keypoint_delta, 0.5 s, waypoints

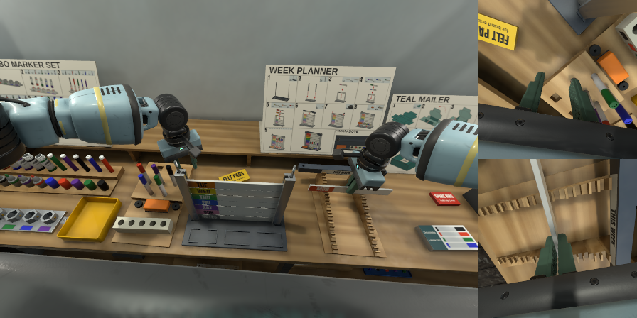R 353 524 347, 0 100 1, 7 -1 100, 5. L -166 486 403, 0 100 0, -88 0 -48, 37. Base. Head 4 48. Camera 628, 0 74 67, 100 0 0

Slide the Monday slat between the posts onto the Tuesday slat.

R374353481501500503500500493 L500500500 B500500500
